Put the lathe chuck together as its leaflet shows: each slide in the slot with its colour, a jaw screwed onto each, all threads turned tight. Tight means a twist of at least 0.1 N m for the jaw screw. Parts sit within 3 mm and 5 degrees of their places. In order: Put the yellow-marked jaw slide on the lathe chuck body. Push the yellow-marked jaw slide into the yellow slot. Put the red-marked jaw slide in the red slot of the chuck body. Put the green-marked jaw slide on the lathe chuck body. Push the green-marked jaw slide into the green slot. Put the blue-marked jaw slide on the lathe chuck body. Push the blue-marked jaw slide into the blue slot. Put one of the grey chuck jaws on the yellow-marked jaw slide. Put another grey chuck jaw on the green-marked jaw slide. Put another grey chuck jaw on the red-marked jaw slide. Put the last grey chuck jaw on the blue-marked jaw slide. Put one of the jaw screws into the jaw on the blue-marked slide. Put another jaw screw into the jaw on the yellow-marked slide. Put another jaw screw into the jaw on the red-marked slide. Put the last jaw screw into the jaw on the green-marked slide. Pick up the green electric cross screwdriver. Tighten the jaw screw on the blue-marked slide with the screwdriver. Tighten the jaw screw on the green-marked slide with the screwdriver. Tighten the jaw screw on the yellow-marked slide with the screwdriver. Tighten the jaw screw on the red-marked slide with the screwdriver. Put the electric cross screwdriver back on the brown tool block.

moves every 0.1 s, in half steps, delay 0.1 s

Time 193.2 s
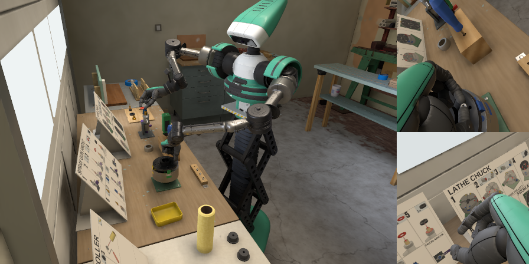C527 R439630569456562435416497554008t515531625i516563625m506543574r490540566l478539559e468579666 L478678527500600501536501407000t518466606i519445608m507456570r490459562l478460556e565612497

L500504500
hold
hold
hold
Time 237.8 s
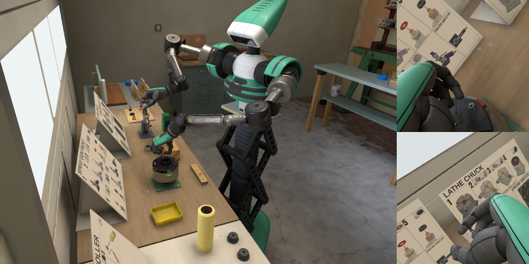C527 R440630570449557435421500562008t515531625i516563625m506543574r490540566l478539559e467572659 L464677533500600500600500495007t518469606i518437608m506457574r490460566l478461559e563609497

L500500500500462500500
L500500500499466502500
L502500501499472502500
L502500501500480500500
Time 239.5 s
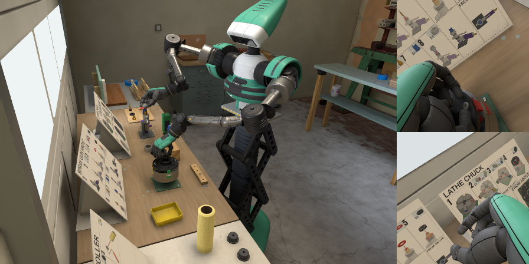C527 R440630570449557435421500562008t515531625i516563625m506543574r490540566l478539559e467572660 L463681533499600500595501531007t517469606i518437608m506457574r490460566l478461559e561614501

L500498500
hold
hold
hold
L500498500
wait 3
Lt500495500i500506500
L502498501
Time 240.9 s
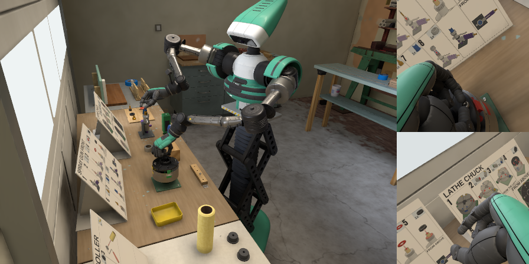C527 R440630570449557435421500562008t515531625i516563625m506543574r490540566l478539559e467572660 L463680533499600500595501531000t517465607i519444609m506457574r490460566l478461559e561614500

Lm500500497r500500498l501500498
Lt500499499i500503499r500500497
Lm500500497l500500498
Lr500499498l500499498
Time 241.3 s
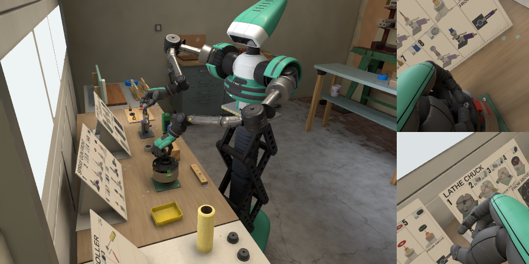C527 R440630570449557435421500562008t515531625i516563625m506543574r490540566l478539559e467572660 L463681533499600500595501531000t517466606i519445607m506457572r490460563l479461557e561614501

Lm500499498
hold
Lm500500499
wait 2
L503500499
L503500497
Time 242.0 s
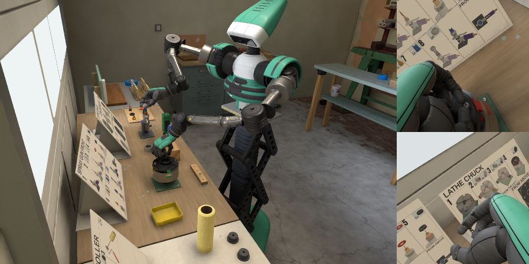C527 R440630570449557435421500562008t515531625i516563625m506543574r490540566l478539559e467572660 L463680533499600500595501531000t517466606i519445608m507456569r490459562l479460556e561614501

L503500497
L503500499
L503500499
hold
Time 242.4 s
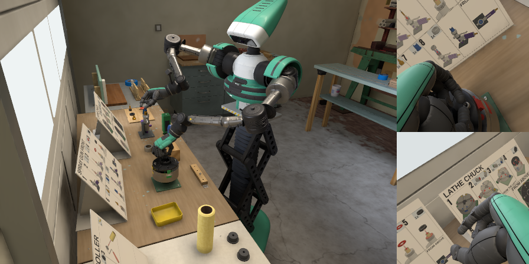C527 R440630570449557435421500562008t515531625i516563625m506543574r490540566l478539559e467572660 L464680532499600500595501531000t517466606i519445608m507456569r490459562l479460556e561613500

hold
hold
L504502499
hold
hold
Lt501499499i500501500r500500499
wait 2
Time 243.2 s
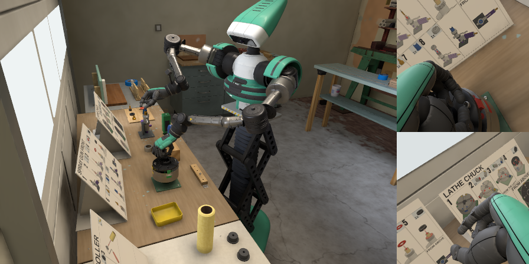C527 R440630570449557435421500562008t515531625i516563625m506543574r490540566l478539559e467572660 L464680532499600500595501531000t518465606i519445608m507456569r490459561l479460556e562613500

Li500501500r500500501
Lt499501500i500499500
Lt499502501
Lt500503501i500498500
Lt500503500i499497500
Lt500504500i499495500
Lt500501500
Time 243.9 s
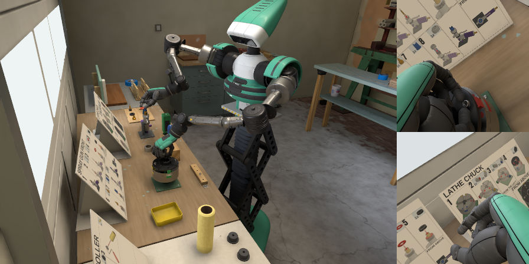C527 R440630570449557435421500562008t515531625i516563625m506543574r490540566l478539559e467572660 L465681532499600500595500531003t517468606i518442608m507456569r490459562l479460556e562614500

Li499496500m500500502r500500502l500500502
Li500498500
Lm500500502r500500502
Lm500500502r500500502l500501501
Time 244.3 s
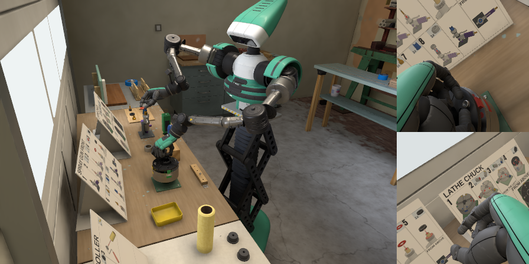C527 R440630570449557435421500562008t515531625i516563625m506543574r490540566l478539559e467572660 L465681532499600500595501531007t517469606i518437608m507457571r490459564l479460558e562614500

L500498500m500500503
L500496500l500501501
L500492500
L500490500l501500501
L500490500
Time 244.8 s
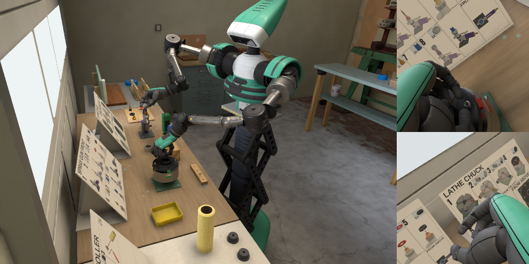C527 R440630570449557435421500562008t515531625i516563625m506543574r490540566l478539559e467572660 L464680532499600500595501531007t517469606i518437608m507457574r490459566l478461559e562613500

L500492500
hold
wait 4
L501502503
hold
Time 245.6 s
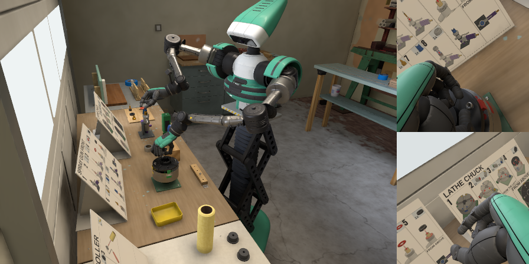C527 R440630570449557435421500562008t515531625i516563625m506543574r490540566l478539559e467572660 L464678532499600500595501531007t517469606i518437608m507457574r490459566l479461559e562613499

hold
hold
L511482500501502498500
L528466499501506498500e519476477
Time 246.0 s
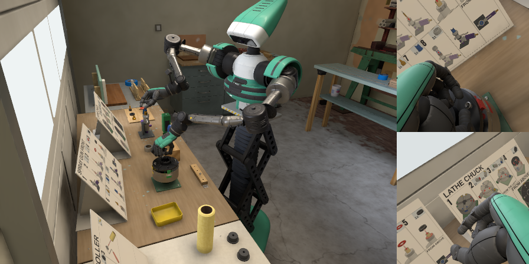C527 R440630570449557435421500562008t515531625i516563625m506543574r490540566l478539559e467572660 L464679532499600500595501531007t517469606i518437608m507457574r490459566l479461559e562613499

L556470498500510500500
L583486499500516500500
L608500500500520500500
L619508499500522500500
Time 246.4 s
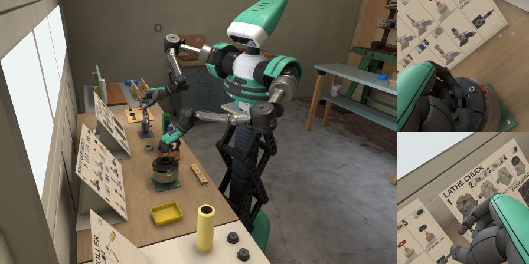C527 R440630570449557435421500562008t515531625i516563625m506543574r490540566l478539559e467572660 L475674532499600500597500525007t517469606i518437608m507457574r490459566l479461559e570609493

L616530500501522498500e595494465
L605552503501522498500
L584568502501520498500
L565570501501518498500
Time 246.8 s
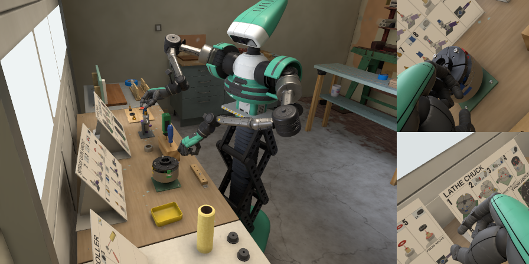C527 R440630569449557435421500562008t515531625i516563625m506543574r490540566l478539559e468572660 L498679532499600499600501509007t517469606i518437608m507457574r490459566l479461559e589609486

L546560501501514498500
L534544501500512500500
L519524500
L506508500
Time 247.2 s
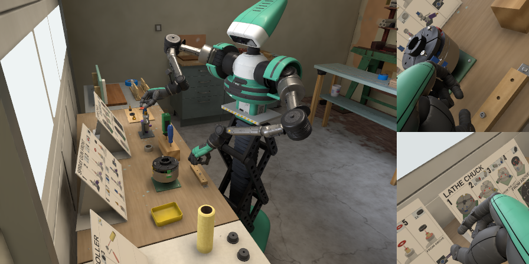C527 R440630570449557435421500562008t515531625i516563625m506543574r490540566l478539559e467572660 L509692532499600499600501499007t517469606i518437608m507457574r490459566l479461559e598613486

hold
hold
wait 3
L498500499
hold
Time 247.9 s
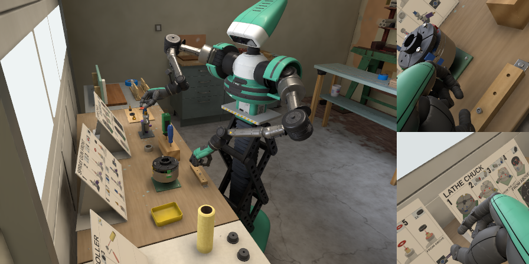C527 R440630570449557435421500562008t515531625i516563625m506543574r490540566l478539559e467572660 L509693532499600500600501498007t517469606i518437608m507457574r490459566l479461559e599613486

hold
L500498500
hold
L501508498
L501524498501500498500
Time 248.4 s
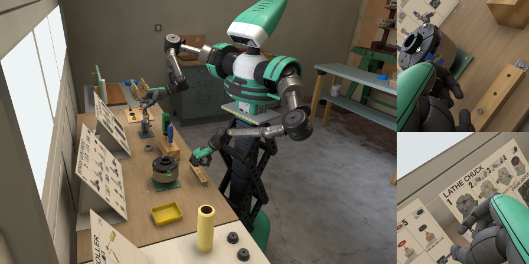C527 R440630570449557435421500562008t515531625i516563625m506543574r490540566l478539559e467572660 L509693532499600500600501498007t517469606i518437608m507457574r490459566l479461559e598613486

L502536501
L501540503
L500538500e489512507
L500530500e490510505
